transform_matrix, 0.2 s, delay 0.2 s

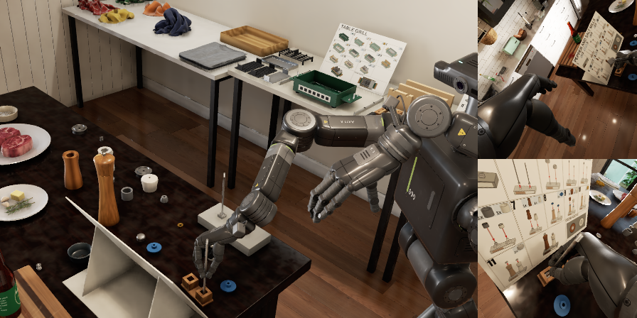R 616 18 98, 13 28 -95, 91 -43 0, 0, tips 15 38 125, 24 51 125, 6 53 126, -10 40 66, -22 39 60. L 399 279 490, 0 0 -100, -100 0 0, 96, tips 15 12 123, 21 -106 124, 4 -106 125, -13 -107 122, -28 -104 102. Base. Camera 739 1015 1056, -16 -84 -52, -99 14 7
right matrix: 0.404 0.905 0.131 0.616 0.861 -0.425 0.279 0.018 0.308 -0.001 -0.951 0.098; gripper: 0.000; thumb: 0.015 0.038 0.125; index: 0.024 0.051 0.125; middle: 0.006 0.053 0.126; ring: -0.010 0.040 0.066; little: -0.022 0.039 0.060
left matrix: 0.001 -1.000 0.000 0.399 -1.000 -0.001 0.000 0.279 0.000 0.000 -1.000 0.490; gripper: 0.096; thumb: 0.015 0.012 0.123; index: 0.021 -0.106 0.124; middle: 0.004 -0.106 0.125; ring: -0.013 -0.107 0.122; little: -0.028 -0.104 0.102
base: 0.000 0.000 0.000

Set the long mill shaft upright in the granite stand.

right matrix: 0.405 0.905 0.130 0.617 0.861 -0.425 0.279 0.018 0.308 -0.001 -0.951 0.103; thumb: 0.015 0.042 0.124; index: 0.024 0.050 0.125; middle: 0.006 0.052 0.125; ring: -0.010 0.041 0.063; little: -0.021 0.039 0.057
